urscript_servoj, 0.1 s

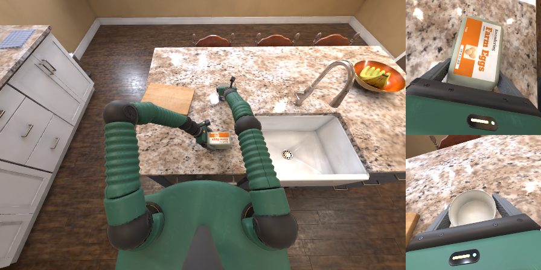R joints -6 84 -6 38 -8 3 16, 871 -158 997, 82 0 -57, 0 -100 0, 93. L joints 13 64 36 101 14 18 -100, 480 -64 941, 0 -59 -81, -100 -1 0, 103. Torso joints 782. Base. Camera 99 0 1750, 46 0 -89, 0 -100 0
servoj([-0.1027, 1.4580, -0.1126, 0.6698, -0.1361, 0.0550, 0.2760]) # right
rq_move(39) # right
servoj([0.2323, 1.1140, 0.6212, 1.7692, 0.2492, 0.3062, -1.7409]) # left
rq_move(15) # left
set_torso([0.782])
set_base([0.000, 0.000, 0.0000])

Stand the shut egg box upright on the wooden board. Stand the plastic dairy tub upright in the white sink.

servoj([-0.1021, 1.4598, -0.1121, 0.6672, -0.1364, 0.0564, 0.2762]) # right
rq_move(88) # right
servoj([0.2323, 1.1141, 0.6219, 1.7722, 0.2507, 0.3010, -1.7392]) # left
rq_move(53) # left
set_base([0.000, 0.000, 0.0001])
